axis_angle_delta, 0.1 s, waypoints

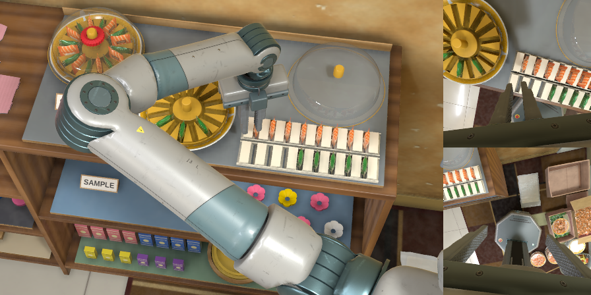R 357 64 1145, 0 0 -100, 0 -100 0, 128. L 389 514 926, 0 1 -100, 68 -74 -1, 18. Base. Camera -352 167 2213, 44 25 -86, 47 -88 -1

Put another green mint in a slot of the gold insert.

right position: 0.0 0.0 0.0; rotation: 0.90 -0.44 0.04 0.1
left position: 1.6 -8.5 -1.3; rotation: -0.03 0.00 -1.00 17.5
base: 0.0 0.0 0.0
